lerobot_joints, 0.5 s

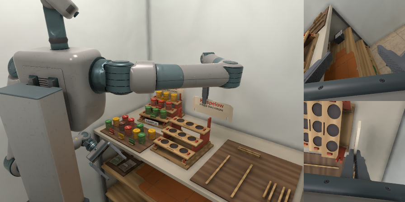R joints 83 60 -84 86 -94 90 -43, 634 -476 1149, 0 0 -100, 94 -35 0, 5. L joints -24 2 -16 111 -121 83 -123, 209 -79 869, -15 -89 -44, -78 38 -50, 128. Torso joints 918. Base. Camera -537 -611 1629, 85 35 -38, 37 -93 -2
{"right_j1.pos": 83.4, "right_j2.pos": 59.6, "right_j3.pos": -83.7, "right_j4.pos": 86.1, "right_j5.pos": -93.7, "right_j6.pos": 90.2, "right_j7.pos": -43.1, "right_grip.pos": 4, "left_j1.pos": -24.0, "left_j2.pos": 1.9, "left_j3.pos": -16.2, "left_j4.pos": 111.3, "left_j5.pos": -120.8, "left_j6.pos": 83.4, "left_j7.pos": -123.5, "left_grip.pos": 100, "t1.pos": 918.5, "forward.pos": 0.0, "left.pos": 0.0, "turn_left.pos": 0.0}

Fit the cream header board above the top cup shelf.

{"right_j1.pos": 85.5, "right_j2.pos": 55.5, "right_j3.pos": -83.2, "right_j4.pos": 96.4, "right_j5.pos": -92.5, "right_j6.pos": 93.3, "right_j7.pos": -28.2, "right_grip.pos": 0, "left_j1.pos": -24.0, "left_j2.pos": 1.8, "left_j3.pos": -16.3, "left_j4.pos": 111.5, "left_j5.pos": -121.0, "left_j6.pos": 83.5, "left_j7.pos": -123.3, "left_grip.pos": 100, "t1.pos": 917.5, "forward.pos": 0.1, "left.pos": 0.1, "turn_left.pos": 0.0}
